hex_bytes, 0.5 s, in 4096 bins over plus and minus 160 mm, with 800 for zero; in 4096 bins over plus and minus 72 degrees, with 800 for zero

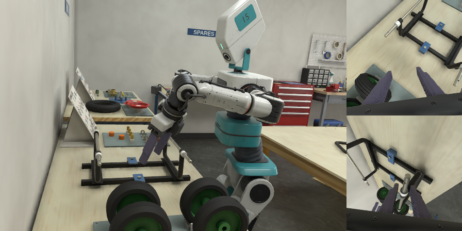R -12 400 1407, -16 61 -77, 83 50 23, 34. L -45 337 911, -33 89 31, 50 -11 86, 70. Base. Camera 533, 2 22 98, 100 -8 0

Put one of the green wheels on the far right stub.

8C37E84817E280D80DBCE7515737158DE7DE669733800800800
